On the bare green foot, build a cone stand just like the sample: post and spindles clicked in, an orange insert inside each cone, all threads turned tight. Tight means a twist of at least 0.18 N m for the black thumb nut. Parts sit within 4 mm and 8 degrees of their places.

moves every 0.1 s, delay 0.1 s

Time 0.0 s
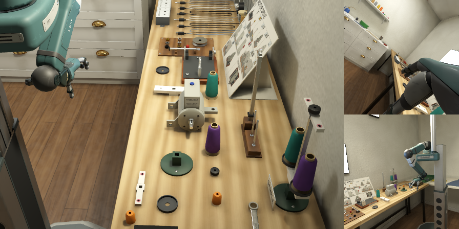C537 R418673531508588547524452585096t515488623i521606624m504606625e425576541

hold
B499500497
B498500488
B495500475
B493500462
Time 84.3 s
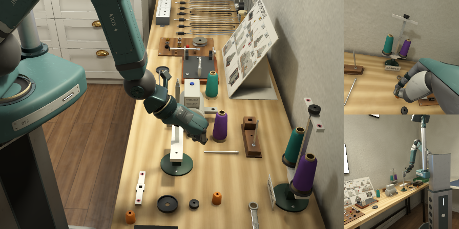C537 R518665445519593532586500449000t514539624i518550625m507544569e452535442

Rt500476503i500538503m498504531
Rt500456501i503546501m499537552
Rt501460499i505541497m502562545
Rt501472496i504528494m503554524
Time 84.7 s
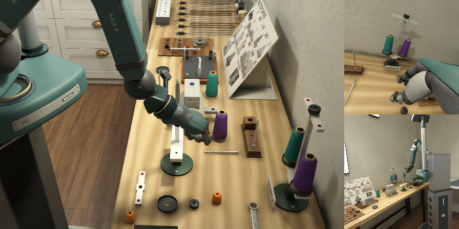C537 R518665445519593532586500449067t514501626i521593628m507573621e453535442

Rt500485496i503513496m500532504
Rt500492498i503507498m499511499
Ri502502500
hold
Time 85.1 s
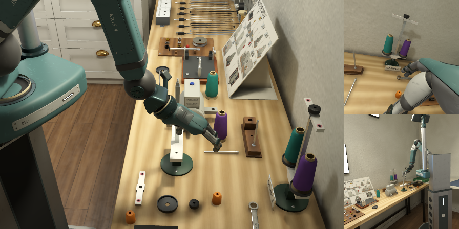C537 R518665445519593532586500449096t515487623i524608623m507605625e453535442

Rm500501500
R504502500500499503500t500516502i500490502m500489500
R512505499499498511500t500517502i500488501m500488500
R518508499499497517500t500515501i500490501m500488500
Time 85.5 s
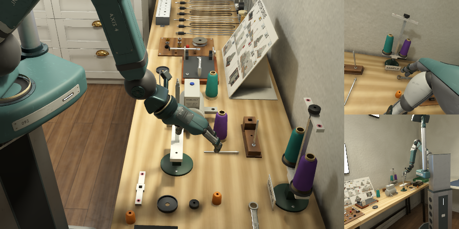C537 R519666445515593532587503450090t515495624i524600626m506600625e453535442

R520509499499496518500t500510500i500495499m500488500
R520509500499495518500t500511500i500493499m500488500
R519509502499494518500t500505500i500492499m500488500
R517510504498492517500t500504500i500491500m500495500
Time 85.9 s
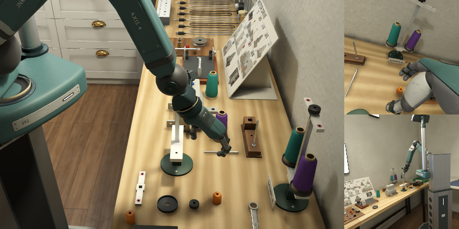C537 R527670446488595530586525455062t515510625i524589626m506585625e459541442

R516511506498489515500t500503500i500496500m500496500
R513512508498487513500i500495500
R511512511498485511500t500499500i500499500m500499500
R509511513498484509500t500503500i500497500m500497500
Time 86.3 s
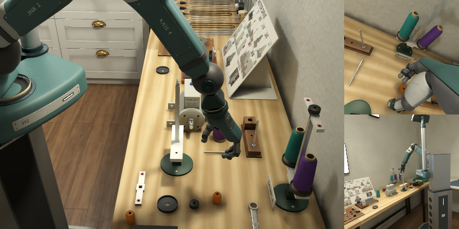C537 R532675448463590523585543469053t515513625i524582626m506580625e468550444

R508511515498484508500t500501500i500499500m500499500
R506513518498484508500t500505499i500497499m500498499
R505516521499483508500t500501500i500499500m500501500
R503518525499486507500
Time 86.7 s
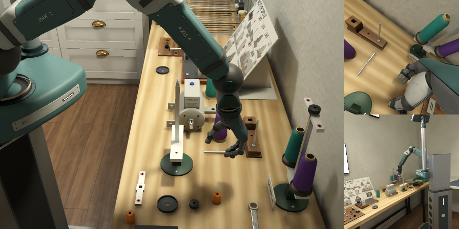C537 R535680455448585509584553488048t515516624i524579625m506578625e474560449

R499520528500491505500t500498500
R495521530500495504500
R494520530
R493519528500500501500
